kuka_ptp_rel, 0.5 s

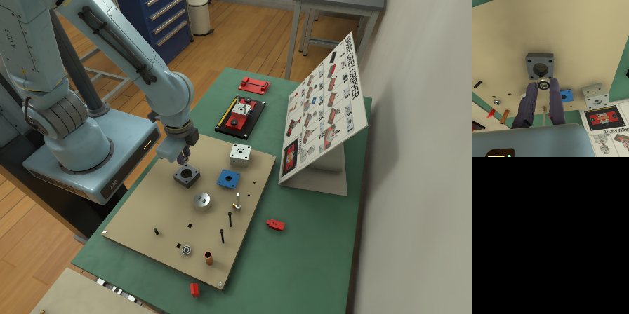R joints 6 18 17 132 -20 36 10, 409 52 84, 0 -1 -100, 0 100 -1, 21. Torso joints 522. Base. Camera 712 -303 602, -26 58 -77, 92 38 -2

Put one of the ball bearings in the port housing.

PTP_REL {A1 -15.27, A2 3.31, A3 0.98, A4 -9.30, A5 -2.52, A6 7.38, A7 13.62}
GRIP(0.0)
